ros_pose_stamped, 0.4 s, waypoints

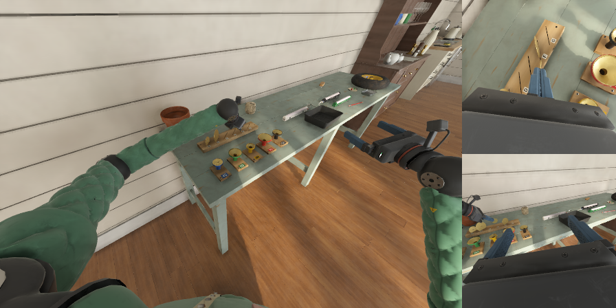R 629 -354 263, 93 35 -7, 36 -92 18, 110. L 851 91 105, 67 -11 -74, -43 -87 -25, 0. Camera 143 11 546, 73 11 -67, 15 -99 0
right_pose: {position: {x: 0.6292, y: -0.3536, z: 0.2634}, orientation: {x: -0.705, y: -0.196, z: -0.679, w: 0.061}}
right_gripper: {position: 0.1100}
left_pose: {position: {x: 0.8510, y: 0.0907, z: 0.1050}, orientation: {x: -0.897, y: 0.253, z: -0.361, w: 0.039}}
left_gripper: {position: 0.0000}

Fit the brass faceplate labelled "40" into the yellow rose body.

right_pose: {position: {x: 0.6291, y: -0.3538, z: 0.2634}, orientation: {x: -0.705, y: -0.197, z: -0.679, w: 0.061}}
left_pose: {position: {x: 0.8173, y: 0.0676, z: 0.1149}, orientation: {x: -0.814, y: 0.449, z: -0.356, w: 0.098}}
